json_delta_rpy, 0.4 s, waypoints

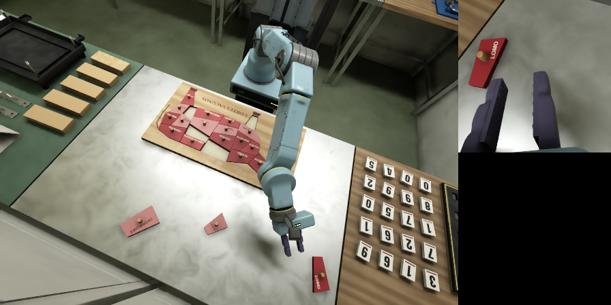R 829 308 91, 68 55 -49, 62 -78 -1, 26. Base. Camera 960 121 697, -48 -10 -87, -38 92 10

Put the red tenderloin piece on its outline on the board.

{"arm": {"position": {"x": -1.5, "y": 103.1, "z": -36.7}, "rotation": {"roll": -2.1, "pitch": 1.8, "yaw": -6.4}}, "base": {"forward": -0.1, "left": -0.2, "turn_left": 0.0}}
